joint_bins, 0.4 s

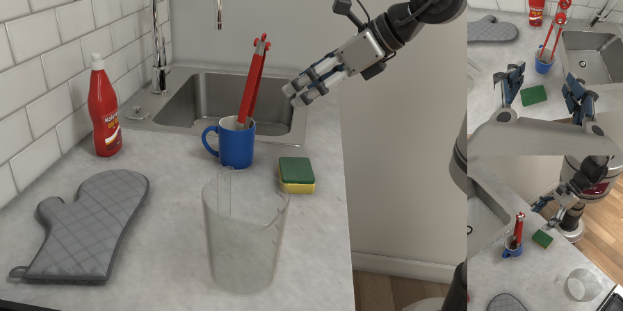R joints 21 33 134 -132 39 168, 434 -287 198, 37 -65 -67, -87 -49 -1, 85. Torso joints 241. Camera 955 242 459, -50 -72 -49, -83 56 2

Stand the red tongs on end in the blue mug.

127 127 130 129 128 128 181 128
